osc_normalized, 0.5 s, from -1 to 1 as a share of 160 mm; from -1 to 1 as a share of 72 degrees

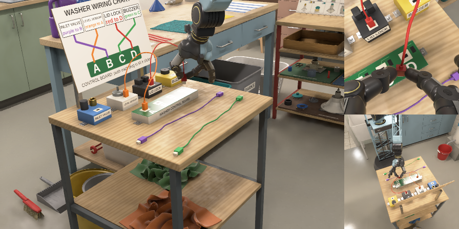R 852 -80 115, 48 -23 -85, -59 -80 -12, 12, tips 0 -20 176, 30 95 176, 0 15 178, -30 95 176. Base. Camera 40 1140 619, 53 -74 -41, -82 -57 -5

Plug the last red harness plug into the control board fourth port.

[0.095, -0.111, 0.008, -0.093, -0.093, 0.204, 1.00, 0.000, 0.000, 0.000, 0.000, 0.000, 0.000, 0.000, 0.000, 0.000, 0.000, 0.000, 0.000, 0.000, 0.000, 0.000]
